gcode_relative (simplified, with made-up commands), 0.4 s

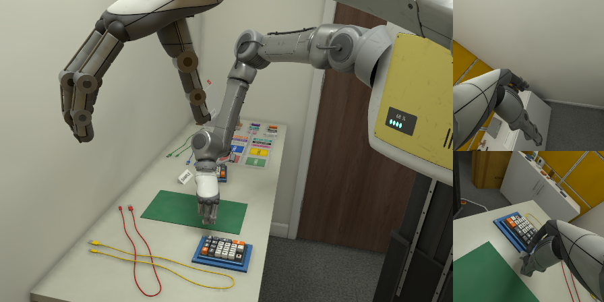R 323 -457 55, 0 -2 -100, 39 92 -2, 1, tips 18 39 123, 19 63 125, 7 49 67, -11 46 60. L 674 35 576, 0 0 -100, -100 0 0, 104, tips 9 10 133, 25 -112 135, 6 -113 135, -11 -113 131. Base. Camera 784 388 697, -47 -79 -39, -87 48 7

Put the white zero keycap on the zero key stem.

T1 G91 G1 X-8.0 Y56.1 Z0.0 A-0.1 B-0.1 C26.5 S0.0
